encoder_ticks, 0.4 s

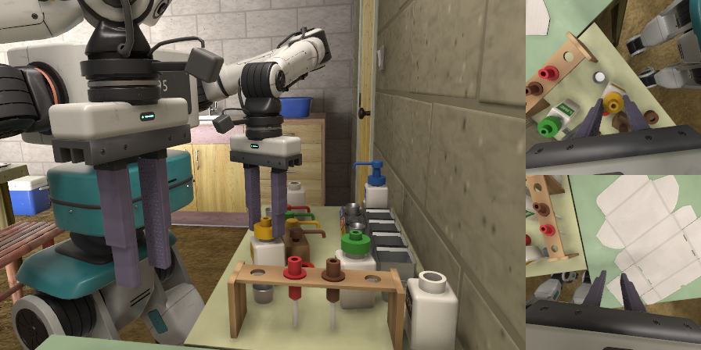R joints 108 69 -93 119 103 -99 51, 375 -306 184, 0 0 -100, 0 -100 0, 34. L joints 107 16 -104 110 -77 76 165, 358 14 109, 0 0 -100, -96 27 0, 46. Torso joints 326. Base. Camera 649 -574 359, -44 87 -23, 90 44 -3
3281,2833,991,3403,3216,920,2628,34,3270,2229,861,3299,1172,2908,3920,46,326,0,0,2048

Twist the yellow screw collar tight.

3278,2833,989,3403,3213,922,2627,34,3235,2232,883,3296,1145,2932,3427,36,328,0,0,2048
